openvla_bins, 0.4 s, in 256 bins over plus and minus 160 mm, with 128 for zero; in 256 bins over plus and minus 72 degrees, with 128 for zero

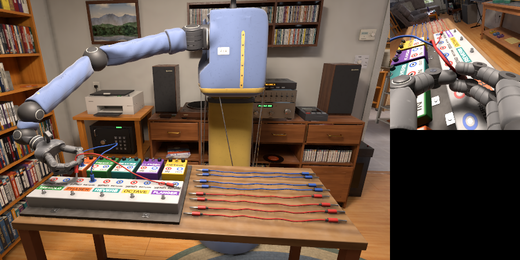R -446 136 898, 89 43 -17, -38 48 -79, 0, tips 0 -9 158, 15 9 160, -15 1 157. Base. Camera 537, -1 -95 -33

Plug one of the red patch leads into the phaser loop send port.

128 127 129 155 125 135 0 128 132 125 128 126 126 128 126 126 128 128 128
